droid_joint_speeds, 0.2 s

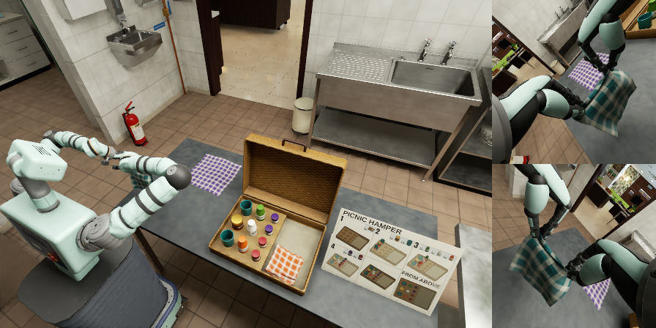R joints 111 60 -85 131 88 -75 113, 417 -35 1054, -3 15 -99, 96 28 2, 0, tips 8 37 102, 18 41 105, 4 52 103. L joints 86 58 -58 133 94 -96 109, 417 55 1055, -3 -15 -99, -95 30 -2, 0, tips 13 -32 106, 19 -43 106, 3 -44 105. Torso joints 238. Base. Camera -119 -902 1944, 62 35 -70, 45 -89 -5

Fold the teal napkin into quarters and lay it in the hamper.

[0.11, 0.05, -0.06, -0.01, 0.06, 0.11, -0.10, 1.00, 0.000, 0.000, 0.000, 0.000, 0.000, 0.000, 0.000, 0.000, 0.000, 0.08, 0.01, 0.01, -0.02, 0.10, -0.03, 0.03, 1.00, 0.000, 0.000, 0.000, 0.000, 0.000, 0.000, 0.000, 0.000, 0.000, -0.001, 0.000, 0.000, 0.00]
